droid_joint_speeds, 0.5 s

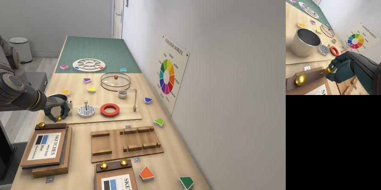R joints 81 35 17 82 33 77 -111, 320 -356 907, 7 6 -100, 82 56 9, 14, tips 12 25 104, 20 53 105, 5 51 105. Torso joints 467. Base. Camera 437 -879 1350, 29 79 -54, 95 -27 13

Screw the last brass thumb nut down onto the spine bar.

[0.00, 0.08, 0.00, 0.01, 0.01, -0.03, -0.03, 1.00, 0.000, 0.000, 0.000, 0.000, 0.000, 0.000, 0.000, 0.000, 0.000, 0.000, 0.000, 0.000, 0.000]
